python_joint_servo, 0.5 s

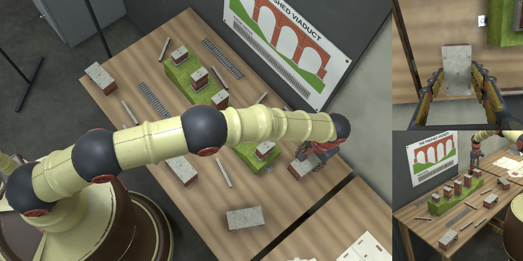R joints 26 58 17 49 0 56 -22, 741 -344 65, 0 0 -100, 6 100 0, 57. Torso joints 258. Base. Camera 223 -429 1298, 22 31 -93, 78 -63 -3
arm.servo_j([0.451, 1.014, 0.302, 0.847, -0.002, 0.972, -0.388])
arm.gripper.move(0.057)
torso.move(0.258)
base.move(0.000, 0.000, 0.000)

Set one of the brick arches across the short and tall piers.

arm.servo_j([0.447, 0.959, 0.305, 0.882, -0.001, 0.991, -0.348])
arm.gripper.move(0.048)
